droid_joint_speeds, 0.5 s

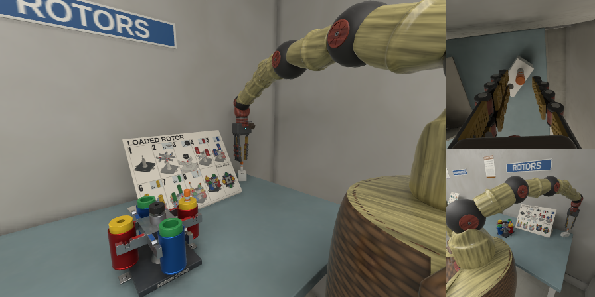R joints 6 69 8 33 1 69 -17, 871 -92 114, 0 1 -100, 19 -98 -1, 36. Torso joints 281. Base. Camera -45 396 349, 91 -38 -18, -39 -92 -2

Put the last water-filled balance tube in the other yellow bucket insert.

[0.00, 0.05, 0.01, -0.02, 0.00, -0.04, 0.00, 0.73, 0.000, 0.000, 0.000, 0.000]
